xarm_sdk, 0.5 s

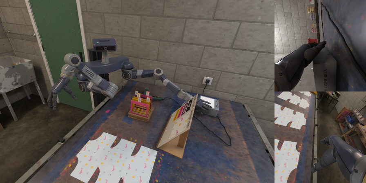R 388 -443 342, 14 6 -99, 12 -99 -5, 96, tips 15 -12 123, 21 106 124, 4 106 125, -13 107 122, -28 104 102. L 733 581 54, 21 78 -59, -98 14 -16, 13, tips 69 -88 87, 30 -118 116, 2 -113 128, -20 -119 117, -43 -101 101. Base. Camera 1091 -544 790, -64 57 -51, 64 77 5
right.set_servo_cartesian([388.0, -443.4, 341.8, -177.2, -8.2, 6.6])
right.set_gripper_position(850)
right.move_thumb(14.9, -12.1, 123.0)
right.move_index(21.1, 105.7, 124.2)
right.move_middle(3.9, 106.3, 125.3)
right.move_ring(-12.5, 106.7, 121.6)
right.move_little(-28.1, 104.4, 102.2)
left.set_servo_cartesian([733.2, 580.9, 54.3, -164.7, 52.0, -86.3])
left.set_gripper_position(114)
left.move_thumb(68.7, -87.9, 87.1)
left.move_index(30.4, -118.2, 116.3)
left.move_middle(1.5, -113.2, 127.8)
left.move_ring(-19.9, -119.5, 117.4)
left.move_little(-43.5, -100.5, 101.4)
base.move(0.0, 0.0, 0.0)

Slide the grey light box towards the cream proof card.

right.set_servo_cartesian([388.2, -441.1, 342.6, -177.3, -8.1, 6.6])
right.move_thumb(14.9, -12.0, 123.1)
left.set_servo_cartesian([765.4, 599.1, 59.2, -168.7, 58.3, -89.2])
left.set_gripper_position(106)
left.move_thumb(68.1, -87.1, 87.6)
left.move_middle(-5.7, -112.9, 127.6)
left.move_ring(-19.0, -118.8, 117.0)
left.move_little(-43.6, -100.6, 101.4)
base.move(-0.1, 0.0, 0.0)
